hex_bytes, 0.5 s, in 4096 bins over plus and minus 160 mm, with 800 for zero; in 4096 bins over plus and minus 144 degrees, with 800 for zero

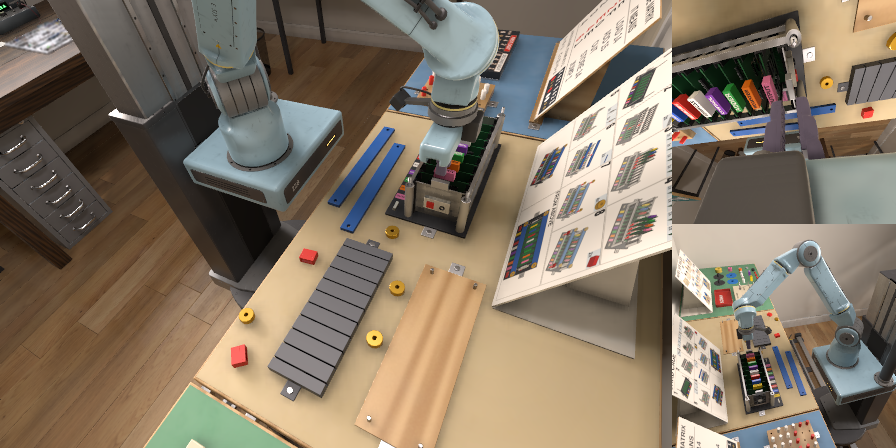R 133 426 482, 0 100 0, -47 0 -88, 13. Base. Camera 567, -9 76 65, 99 11 0

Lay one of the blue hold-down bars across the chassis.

7FC8007FC800800800D2580173A800
